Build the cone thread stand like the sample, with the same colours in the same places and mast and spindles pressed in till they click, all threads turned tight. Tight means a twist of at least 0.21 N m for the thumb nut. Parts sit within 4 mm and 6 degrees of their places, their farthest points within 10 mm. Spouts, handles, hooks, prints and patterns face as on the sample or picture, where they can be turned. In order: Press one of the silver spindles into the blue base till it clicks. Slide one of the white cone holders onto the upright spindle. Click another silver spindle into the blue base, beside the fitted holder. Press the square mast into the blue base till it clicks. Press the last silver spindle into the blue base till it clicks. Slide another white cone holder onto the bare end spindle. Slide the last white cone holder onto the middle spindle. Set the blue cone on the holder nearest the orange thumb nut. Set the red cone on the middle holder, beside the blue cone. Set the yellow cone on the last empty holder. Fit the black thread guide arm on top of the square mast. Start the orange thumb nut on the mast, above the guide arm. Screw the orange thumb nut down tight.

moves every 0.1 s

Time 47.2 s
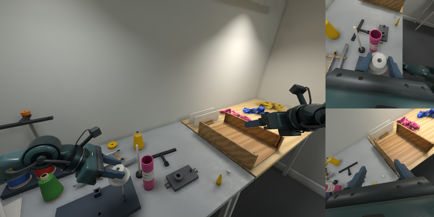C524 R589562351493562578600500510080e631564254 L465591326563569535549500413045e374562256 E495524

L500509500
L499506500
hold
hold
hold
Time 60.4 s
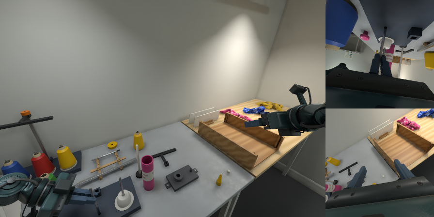C524 R589562351493562578600500510080e631564254 L444610313582554521476499597007e368558238 E495524

hold
L499501500
L500504500
L500508500
L500510500
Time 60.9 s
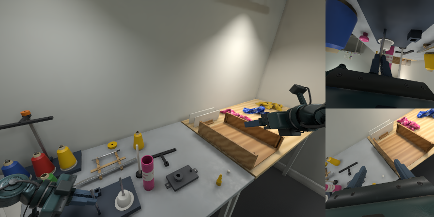C524 R589562351493562578600500510080e631564254 L444612314581554521476499597007e368558238 E495524

L500511500
L500516500
L500517500
L500519500
hold
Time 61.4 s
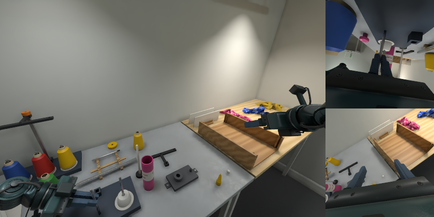C524 R589562352492562578600500510080e631564255 L444614314583552521476499597008e368560239 E495524

hold
hold
L499511500
L499508500
L499504500
L499500500
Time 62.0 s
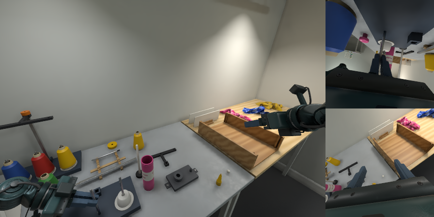C524 R589562351493562578600500510080e631564254 L444614313582553521476499597007e368559238 E495524

L500497500
L500496500
hold
hold
L500497501
L500499501500500500525
